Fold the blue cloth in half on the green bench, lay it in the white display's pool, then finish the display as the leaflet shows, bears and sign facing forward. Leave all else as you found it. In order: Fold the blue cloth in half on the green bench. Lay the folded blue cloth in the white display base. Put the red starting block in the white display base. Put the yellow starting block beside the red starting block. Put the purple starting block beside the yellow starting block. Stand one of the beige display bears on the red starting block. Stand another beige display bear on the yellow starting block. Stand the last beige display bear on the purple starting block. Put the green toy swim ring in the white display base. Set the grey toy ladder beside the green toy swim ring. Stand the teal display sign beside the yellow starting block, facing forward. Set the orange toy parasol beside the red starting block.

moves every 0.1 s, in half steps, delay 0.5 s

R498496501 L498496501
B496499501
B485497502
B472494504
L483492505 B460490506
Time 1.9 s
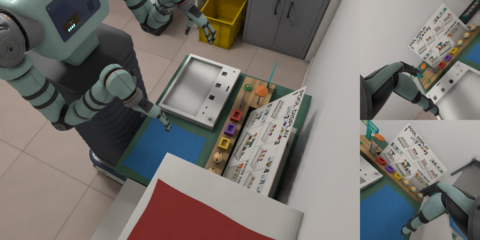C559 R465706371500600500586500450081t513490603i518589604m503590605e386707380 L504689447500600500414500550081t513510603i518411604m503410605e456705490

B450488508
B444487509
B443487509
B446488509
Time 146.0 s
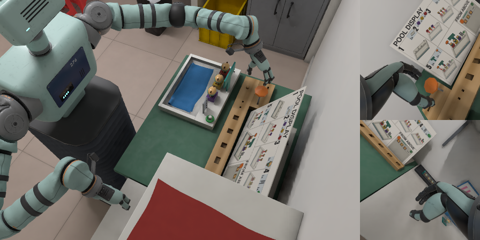C559 R436727312500600500589500455025t512521604i518558605m504558605e350696285 L559722421499600499430500572060t512497605i518425605m503424605e485692479

hold
hold
hold
L498508501
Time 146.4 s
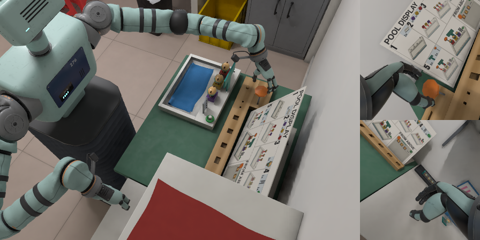C559 R435727312500600500589500455025t512521604i518558605m504558605e350696285 L562728418500600500434500575060t512497605i518425605m503424605e485694473

L499518498
L497524499
L497524499
L498518501
L499510503
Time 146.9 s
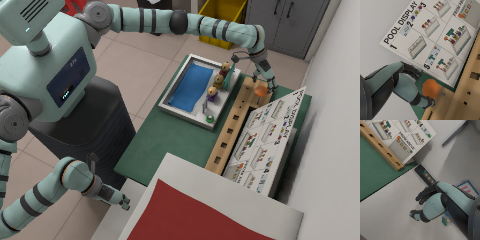C559 R435727312500600500589500455025t512521604i518558605m504558605e350696285 L562728418500600500434500575060t512497605i518425605m503424605e485694473

L496504502
hold
hold
hold
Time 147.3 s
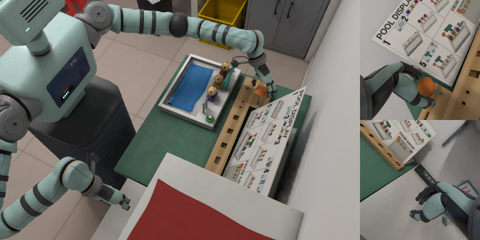C559 R435727312500600500589500455025t512521604i518558605m504558605e350696285 L562734418500600500434500575060t512497605i518425605m503424605e485696472

Lt500496500i500505500m500505500
hold
Lt500496500i500505500m500505500
Lt500496500i500505500m500505500
Lt500496500i500505500m500505500
Lt500496500i500505500m500505500
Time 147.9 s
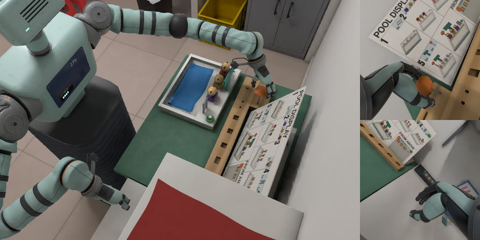C559 R435727312500600500589500455025t512521604i518558605m504558605e350696285 L562736418500600500434500575060t512497605i518425605m503424605e485697472

Lt500499500i500501500m500501500
Lt500494500i500503500
Lt501490499i500505499m500502499
Lt501488499i500506499m500503499
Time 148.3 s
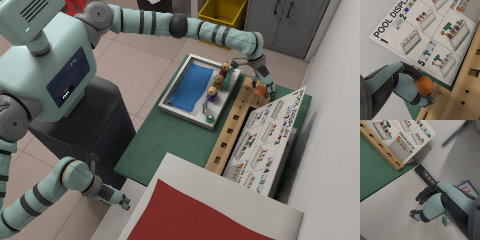C559 R435727312500600500589500455025t512521604i518558605m504558605e350696285 L562736418500600500434500575051t512493605i518429605m503429605e485697472

L499484503t501488499i500508499m501505499
L498464501m501506499
L497440503
L494418507m500505499
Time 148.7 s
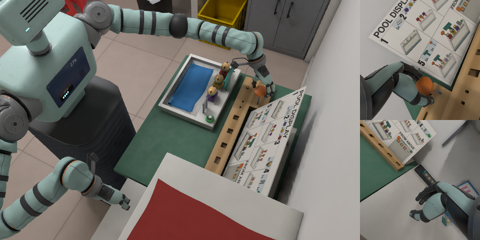C559 R435727312500600500589500455025t512521604i518558605m504558605e350696285 L562736418500600500434500575048t512493605i518432605m503432606e485697472

L485422526
L472448556
L464478579498502501500
L460498589
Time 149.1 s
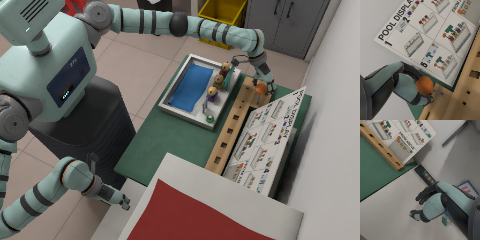C559 R435727312500600500589500455025t512521604i518558605m504558605e350696285 L563731418500600500434500575046t513491605i518432605m504432605e485696472

L457504592501502502500
L456506591501502502500
L456508591
L456508591501502502500
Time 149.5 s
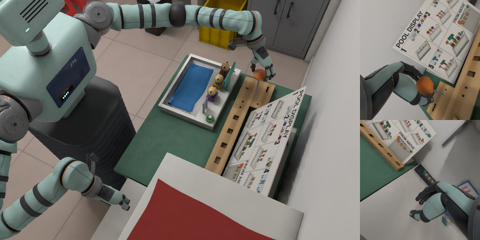C559 R435727312500600500589500455025t512521604i518558605m504558605e350696285 L558717426501600500434501575046t513491605i518433605m503432605e485691481

L463514577
L474528552
L486532528
L495524509
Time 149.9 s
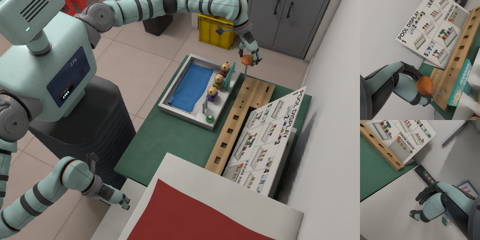C559 R435727312500600500589500455025t512521604i518558605m504558605e350696285 L549719446501600500435501576046t513491605i518433605m503432605e477692501

L498512501
hold
hold
L496496502
